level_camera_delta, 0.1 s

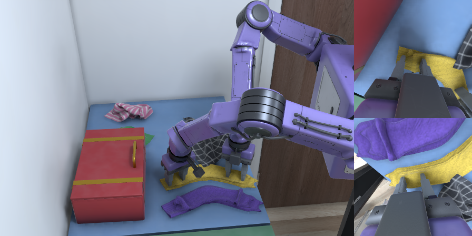R 179 871 929, 0 100 1, -93 0 37, 40. L -21 870 912, -12 97 21, 86 0 51, 40. Base. Camera 890, -1 57 82, 100 2 0

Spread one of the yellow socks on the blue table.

R500486500500500500501 L500486500 B500500500
